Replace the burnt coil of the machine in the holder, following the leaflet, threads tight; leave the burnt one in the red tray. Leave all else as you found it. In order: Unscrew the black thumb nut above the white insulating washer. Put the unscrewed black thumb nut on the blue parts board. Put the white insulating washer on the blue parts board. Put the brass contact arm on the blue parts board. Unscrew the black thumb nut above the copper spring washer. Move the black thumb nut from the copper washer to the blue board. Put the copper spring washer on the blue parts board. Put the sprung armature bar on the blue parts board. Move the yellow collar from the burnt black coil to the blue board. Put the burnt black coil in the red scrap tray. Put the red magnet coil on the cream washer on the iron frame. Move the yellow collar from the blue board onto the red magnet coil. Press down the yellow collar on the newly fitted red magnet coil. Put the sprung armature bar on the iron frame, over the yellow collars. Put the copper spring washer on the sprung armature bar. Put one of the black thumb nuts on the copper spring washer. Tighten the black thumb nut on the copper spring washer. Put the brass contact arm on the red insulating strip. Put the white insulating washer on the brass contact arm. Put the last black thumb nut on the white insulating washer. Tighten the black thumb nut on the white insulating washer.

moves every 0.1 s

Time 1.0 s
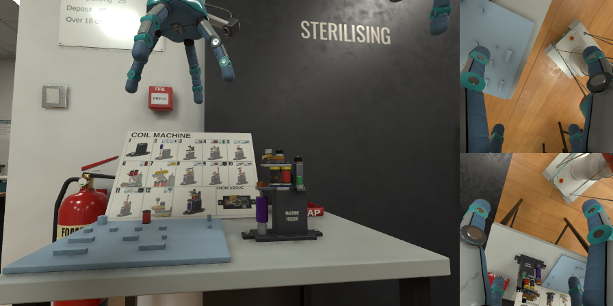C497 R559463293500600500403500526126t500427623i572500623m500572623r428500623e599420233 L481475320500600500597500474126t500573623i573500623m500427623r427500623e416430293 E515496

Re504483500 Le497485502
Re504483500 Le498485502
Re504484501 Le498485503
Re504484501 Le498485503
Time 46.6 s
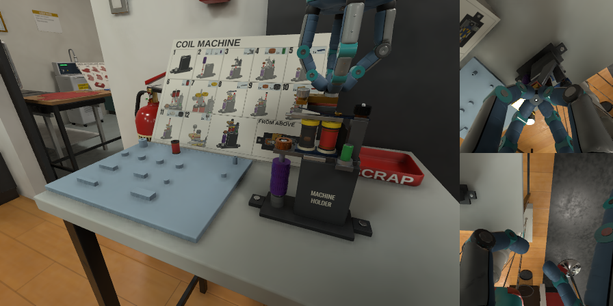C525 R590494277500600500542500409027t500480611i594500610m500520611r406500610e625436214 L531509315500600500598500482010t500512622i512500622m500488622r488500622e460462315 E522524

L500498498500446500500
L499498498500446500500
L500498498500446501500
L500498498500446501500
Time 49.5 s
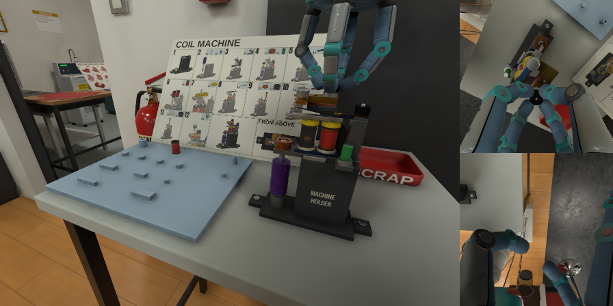C525 R590494277500600500542500409027t500480611i594500610m500520611r406500610e625436214 L531509315500600500423500563014t500514622i514500623m500486623r486500623e460454314 E522524

L500499499500552499500
L500498499500553499500
L499499499500553500500t500501500i502500500m500499500r498500500
L500499499500554500500t500502501m500498501r498500501
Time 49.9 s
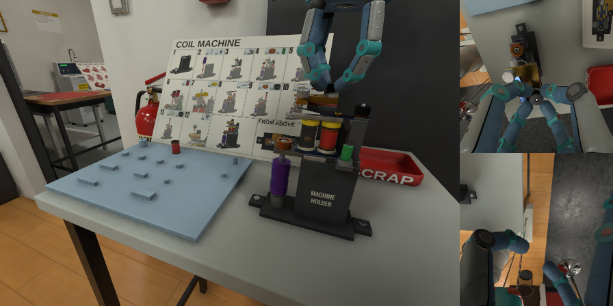C525 R590494277500600500542500409027t500480611i594500610m500520611r406500610e625436214 L531509316500600500490500600017t500515622i515500623m500485622r485500622e460457315 E522524

L500498499500553499500i502500500r498500501
L500498499500552499500m500498501
L499499499500553499500i501500501
L500499499500553499500t500501500r499500500
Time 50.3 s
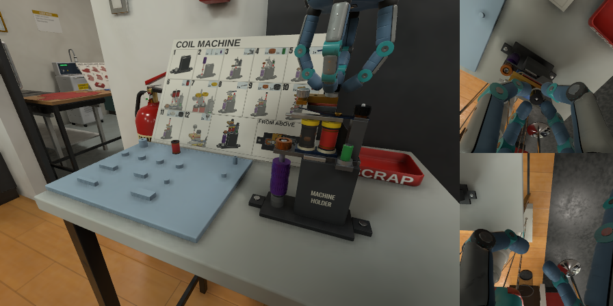C525 R590494277500600500542500409027t500480611i594500610m500520611r406500610e625436214 L531509315500600500557500582020t500517623i517500623m500483623r483500623e460460315 E522524

L500498499500553499500
L499499499500553500500
L499499499500553500500
L500498499500553499500
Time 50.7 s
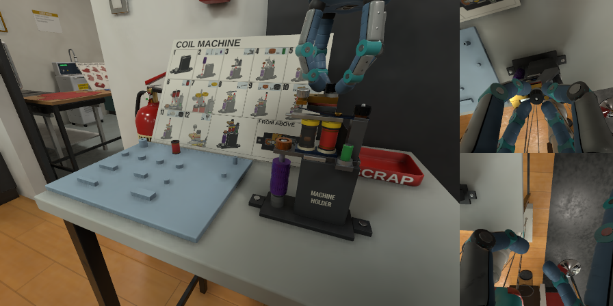C525 R590494277500600500542500409027t500480611i594500610m500520611r406500610e625436214 L531509315499600500600501507021t500518623i518500623m500483623r482500623e460462315 E522524

L500498499500553499500
L500499499500553499500
L500499499500553499500
L499499499500553500500
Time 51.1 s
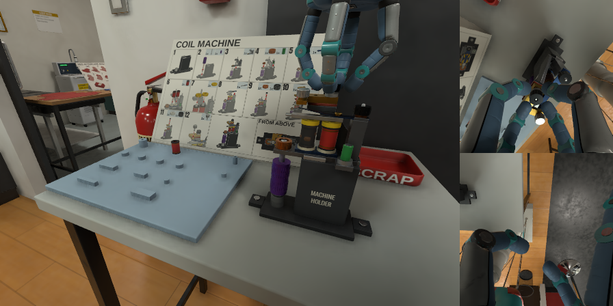C525 R590494277500600500542500409027t500480611i594500610m500520611r406500610e625436214 L531509315500600500581500441021t500518623i518500623m500483623r482500623e460464316 E522524

L499498499501553500500
L500498499500553499500
L500499499500553499500
L500499499500553499500
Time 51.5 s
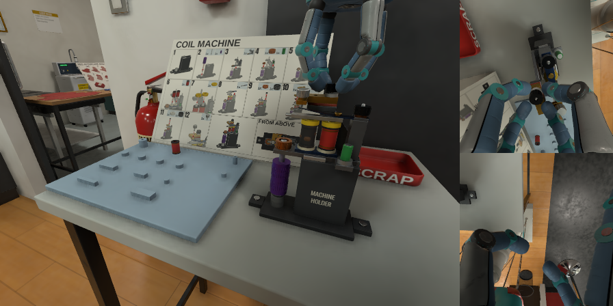C525 R590494277500600500542500409027t500480611i594500610m500520611r406500610e625436214 L531509315500600500504500400021t500518623i518500623m500483623r482500623e460465316 E522524

L499499499500549500500
L499498499500530500500
L500498499500511500500
hold
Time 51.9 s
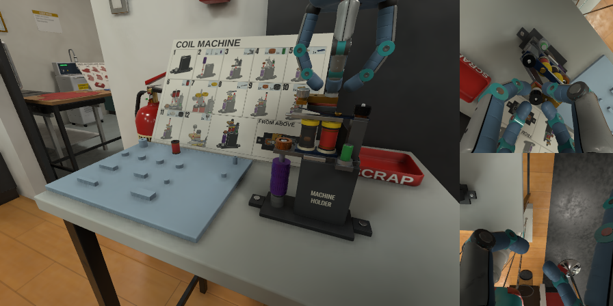C525 R590494277500600500542500409027t500480611i594500610m500520611r406500610e625436214 L531509315500600500458500409021t500518623i518500623m500483623r482500623e460466316 E522524

hold
L499499500500497500500t500496500i495500499m500503500r504500500
L499499500500493500500m500504500r505500500
L499499499500487500500t500496500i495500500
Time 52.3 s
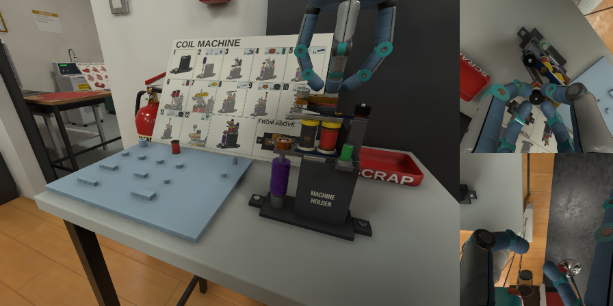C525 R590494277500600500542500409027t500480611i594500610m500520611r406500610e625436214 L531509316500600500462500407017t500515623i515500623m500484623r485500623e460466316 E522524

L500498499500480500500t500496500i497500500m500504500r504500500
L500498499500467500500t500498499i496500498m500504498r504500498
L500499499500455501500t500495497i491500495m500509495r509500495
L500499499500450501500t500495497i491500495r510500495
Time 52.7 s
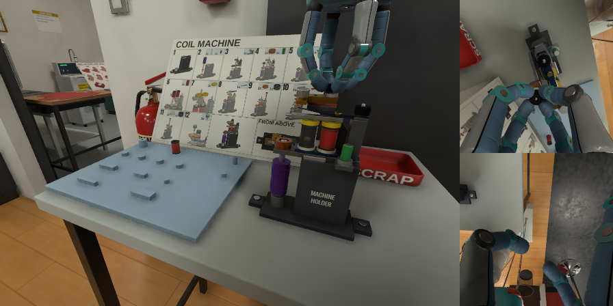C525 R590494277500600500542500409027t500480611i594500610m500520611r406500610e625436214 L531509315500600500509500400012t500513623i513500623m500487622r487500623e460465316 E522524

L500498499501448500500t500495497r508500495
L500498499501449500500t500494497i490500495m500508496r509500495
L500498499500449500500t500493496i489500494m500510495r511500494
L500498499500449500500i488500493m500511494r512500493
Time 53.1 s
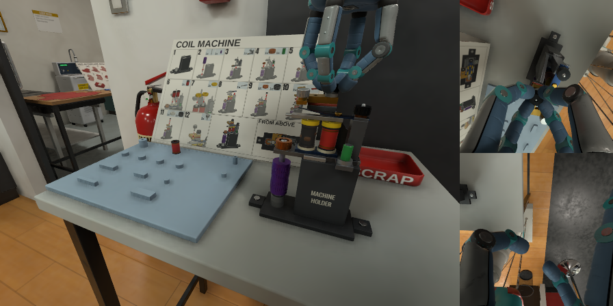C525 R590494277500600500542500409027t500480611i594500610m500520611r406500610e625436214 L531509315500600500569500428011t500512622i512500622m500488622r488500622e460464316 E522524

L500498499500448501500t500493496
L500498499500449501500
L500498499500449500500
L500498499500448500500
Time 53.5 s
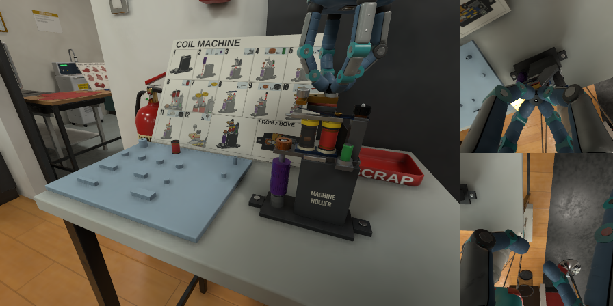C525 R590494277500600500542500409027t500480611i594500610m500520611r406500610e625436214 L531509316500600500600500507010t500512622i512500622m500488622r488500622e460462315 E522524

L500498500500449500500
L500498500500449501500e500491498
L500498499500448501500
L500498500501448501500
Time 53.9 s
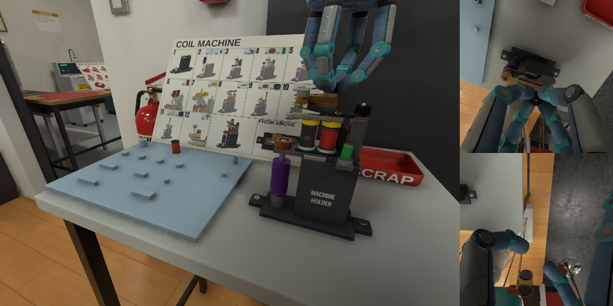C525 R590494277500600500542500409027t500480611i594500610m500520611r406500610e625436214 L531509316500600500567501575010t500511622i512500622m500488622r488500622e460459315 E522524

L500498500501448500500
L499498499500449500500
L499498499500449500500
L500498499500449501500
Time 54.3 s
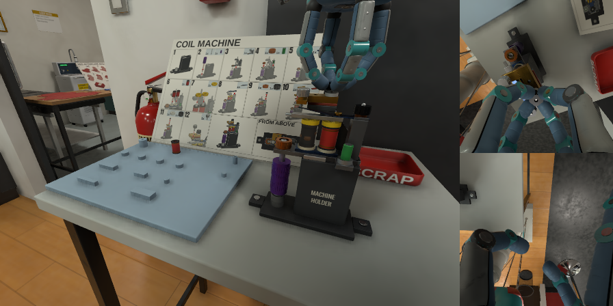C525 R590494277500600500542500409027t500480611i594500610m500520611r406500610e625436214 L531509316500600500495500600010t500512622i512500622m500488622r488500622e460456314 E522524

L500498499500448501500
L499498499500448501500
L499497500500449500500
L499497500500449500500
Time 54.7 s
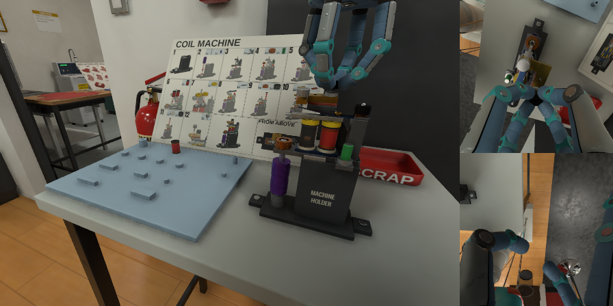C525 R590494277500600500542500409027t500480611i594500610m500520611r406500610e625436214 L531508316500600500426500567010t500512622i512500622m500488622r488500622e460453313 E522524

L499497499500453500500
L500498499500470500500
hold
hold
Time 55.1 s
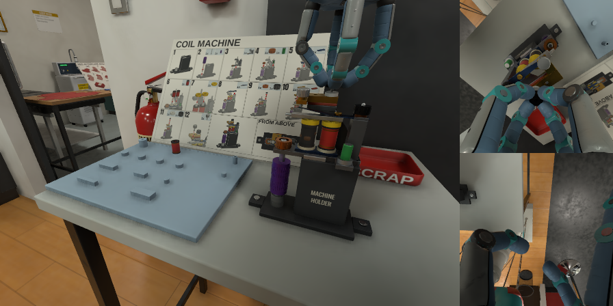C525 R590494277500600500542500409027t500480611i594500610m500520611r406500610e625436214 L531508316500600500404500528010t500512622i512500622m500488622r488500622e460451313 E522524

L499498499500500501500
hold
hold
L500493499i489500494r511500495
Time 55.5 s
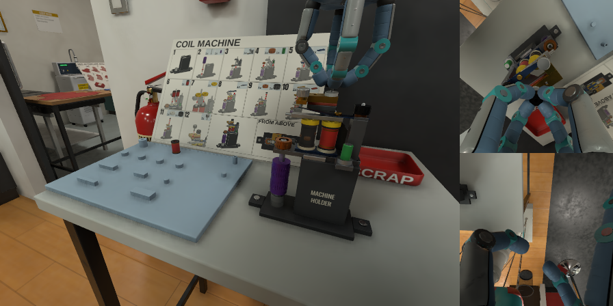C525 R590494277500600500542500409027t500480611i594500610m500520611r406500610e625436214 L531508316499600500404499528010t500512622i512500622m500488622r488500622e460451313 E522524

L498488499
L489487500501505499500
L477490501501510499500
L465494503500515500500
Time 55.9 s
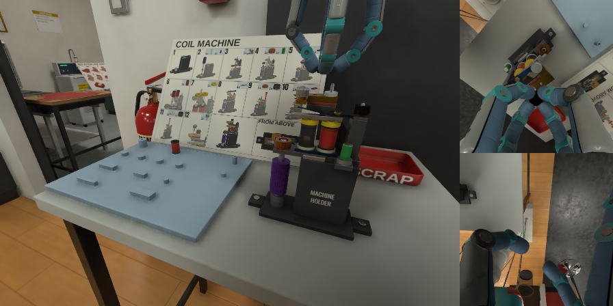C525 R590494277500600500542500409027t500480611i594500610m500520611r406500610e625436214 L526504316500600501406500535010t500512622i512500622m500488622r488500622e454449314 E522524

L457498503499521500500
L451502503500528500500t500494497i490500495r510500494
L446506504500535500500
L443509504500539500500
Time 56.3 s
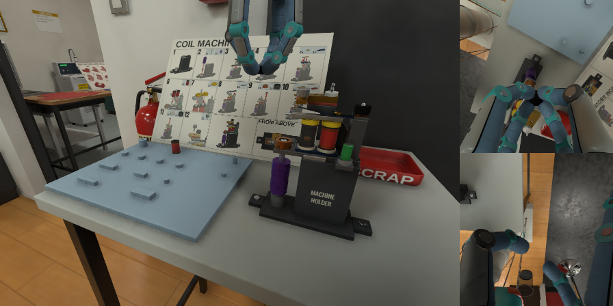C525 R590494277500600500542500409027t500480611i594500610m500520611r406500610e625436214 L505505318500600500428500570010t500512622i512500622m500488622r488500622e434450317 E522524

L443512504500542500500m500510495r510500495
L445515503500544500500
L445519503500546500500
L446523504500546500500
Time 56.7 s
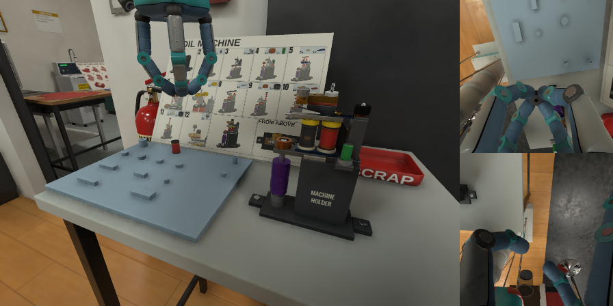C525 R590494277500600500542500409027t500480611i594500610m500520611r406500610e625436214 L481513319500600500486500599010t500512622i512500622m500488622r488500622e409456315 E522524

L449526504500545500500
L453531503500543500500
L457536502500539500500e466512482
L465539502500533500500e473511485
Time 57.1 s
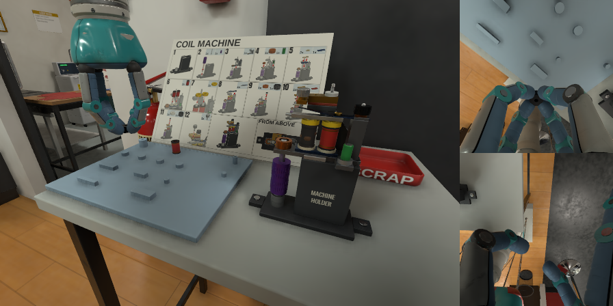C525 R590494277500600500542500409027t500480611i594500610m500520611r406500610e625436214 L460527321500600500548500588010t500512622i512500622m500488622r488500622e390463307 E522524

L475539501501527500500e484513491
L486536501501520500500e492515497
L493532500500515500500e498514501
L497525499500508500500
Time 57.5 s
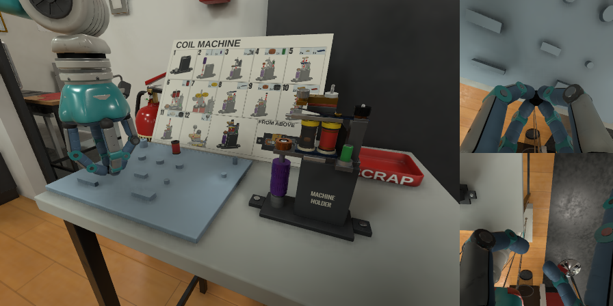C525 R590495277500600500542500409027t500480611i594500610m500520611r406500610e625436214 L452543321500600500574500568010t500512622i512500622m500488622r488500622e386469305 E522524

L499518499
L500509499
hold
hold
hold
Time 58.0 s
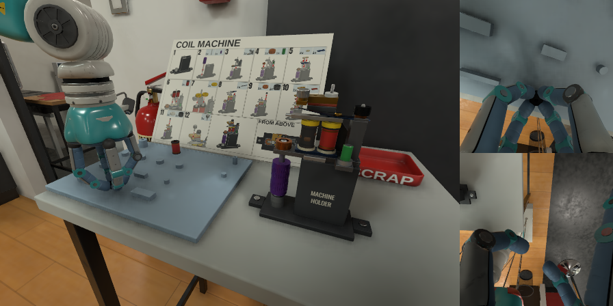C525 R590494277500600500542500409027t500480611i594500610m500520611r406500610e625436214 L452549321500600500575500566010t500512622i512500622m500488622r488500622e386471306 E522524

hold
L500498500
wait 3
L500499500t500495497i492501496m500509495r509501496
L501500500t500496498i493501497m500508496r508501497
L500501499i494501497m500507496r507501497
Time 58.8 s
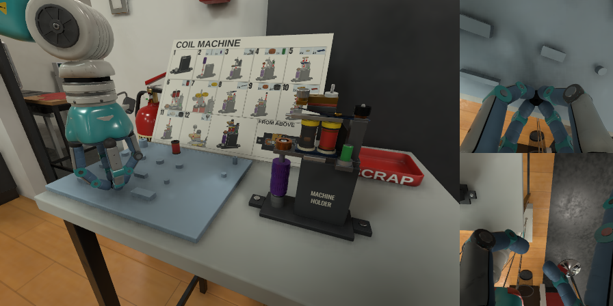C525 R590494277500600500542500409027t500480611i594500610m500520611r406500610e625436214 L452549322500600500575500566010t500512622i512500622m500488622r488500622e387471306 E522524

L500502499t500496498i494501497m500507497r507501497
L500504499i494501497m500506497r506501497
L500504499i494501497r506501497
L499504500i494501498r506501497
